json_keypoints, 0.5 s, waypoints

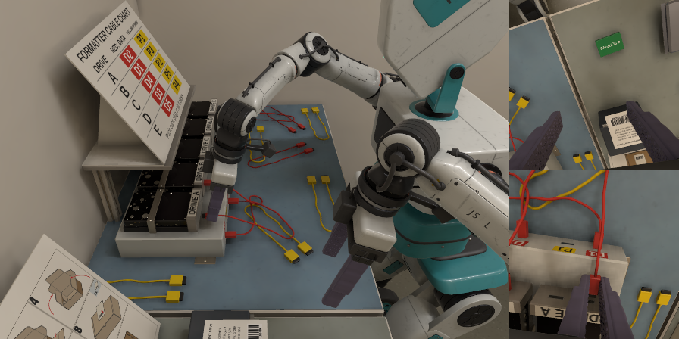R 570 38 103, 25 -2 -97, 11 99 0, 14. L 376 321 208, 25 -7 -97, 26 97 0, 90. Base. Camera 540 712 722, -8 -80 -60, -99 11 -1
{"right": {"points": [539.6, 40.4, 219.0, 568.1, 20.8, 102.9, 571.9, 54.3, 103.1]}, "left": {"points": [346.2, 328.7, 323.8, 390.3, 373.9, 207.9, 362.0, 267.6, 207.8]}, "base": [0.0, 0.0, 0.000]}

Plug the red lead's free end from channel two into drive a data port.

{"right": {"points": [550.9, 38.8, 217.4, 581.3, 25.2, 101.7, 583.8, 45.0, 101.8]}, "left": {"points": [346.4, 328.7, 323.8, 390.4, 373.9, 207.8, 362.1, 267.6, 207.8]}, "base": [0.1, 0.0, 0.000]}
